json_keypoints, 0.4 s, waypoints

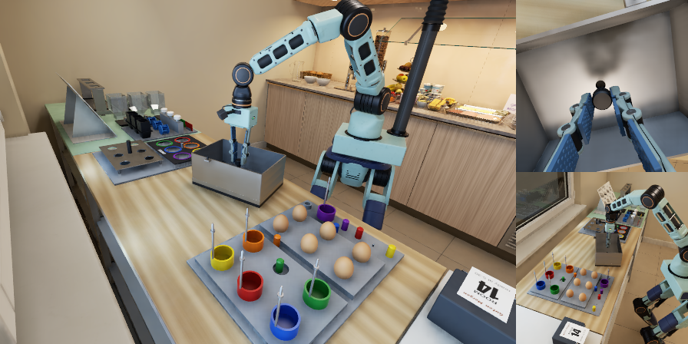R 420 -378 112, 0 -1 -100, -6 -100 1, 26. Base. Camera 1186 17 491, -83 -34 -45, -41 91 7
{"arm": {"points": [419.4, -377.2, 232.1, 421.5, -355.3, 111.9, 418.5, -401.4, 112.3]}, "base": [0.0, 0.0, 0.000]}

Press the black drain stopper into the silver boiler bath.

{"arm": {"points": [420.3, -375.9, 210.4, 421.5, -366.9, 90.3, 420.2, -387.2, 90.5]}}
